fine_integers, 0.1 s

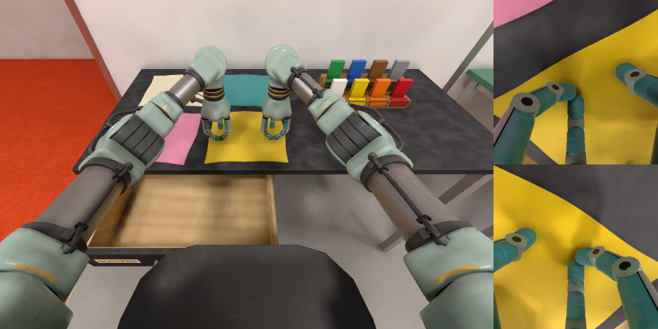R 655 -89 819, 0 0 -100, -100 0 0, 30, tips 0 -52 147, 8 4 147, -8 4 147. L 651 93 818, 0 0 -100, 100 0 0, 30, tips 0 52 147, 7 -4 147, -8 -4 147. Base. Head 0 49. Camera 106 0 1298, 66 0 -75, 0 -100 0
65487,-8934,81878,22230,-22187,-4,3014,0,-5186,14658,752,419,14680,-750,450,14667,65124,9326,81846,-22224,-22197,-74,3029,0,5232,14688,733,-429,14702,-753,-422,14709,0,0,0,5,8494

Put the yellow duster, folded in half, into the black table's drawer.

65473,-9000,81593,22232,-22192,-5,2952,0,-5204,14657,766,435,14660,-696,436,14651,65124,9316,81586,-22232,-22201,-78,2910,0,5234,14692,686,-446,14688,-683,-447,14641,-4,0,4,7,8494
